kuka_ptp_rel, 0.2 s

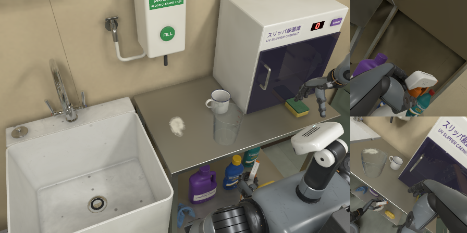R joints 102 115 -53 120 -62 98 -143, 332 -240 1082, -16 3 -99, 99 2 -16, 96, tips 17 -13 122, 29 106 123, 6 107 125, -18 107 121. L joints 24 13 -83 88 121 64 -2, 431 -164 539, 53 -81 -25, -84 -54 -4, 23, tips 17 -26 123, 25 -67 125, 6 -65 124, -14 -63 120. Torso joints 445. Camera -235 527 1831, 66 -27 -70, -38 -92 0

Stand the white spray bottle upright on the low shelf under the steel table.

R: PTP_REL {A1 -0.02, A2 0.09, A3 -0.03, A4 -0.02, A5 0.02, A6 -0.03, A7 -0.10}
L: PTP_REL {A1 -0.54, A2 1.40, A3 0.79, A4 -4.23, A5 -2.42, A6 -1.85, A7 5.25}
L: GRIP(8.3)
